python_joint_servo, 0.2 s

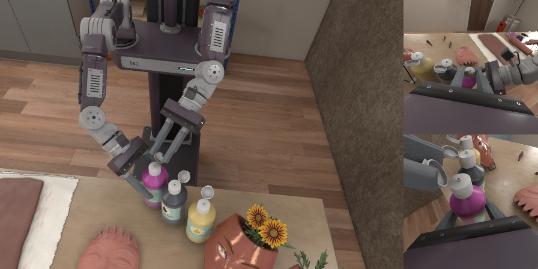R joints -6 67 57 68 46 75, 651 50 85, 34 70 -62, 90 -43 1, 72. L joints -3 32 105 115 25 47, 626 60 205, 73 -42 -55, -50 -86 0, 32. Torso joints 719. Camera 1074 141 836, -65 3 -76, -6 99 9
right.servo_j([-0.107, 1.175, 1.002, 1.181, 0.800, 1.316])
right.gripper.move(0.072)
left.servo_j([-0.048, 0.557, 1.836, 2.000, 0.435, 0.824])
left.gripper.move(0.032)
torso.move(0.719)

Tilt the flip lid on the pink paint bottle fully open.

right.servo_j([-0.101, 1.176, 1.000, 1.185, 0.809, 1.317])
right.gripper.move(0.062)
left.servo_j([-0.045, 0.565, 1.861, 2.034, 0.439, 0.780])
left.gripper.move(0.027)
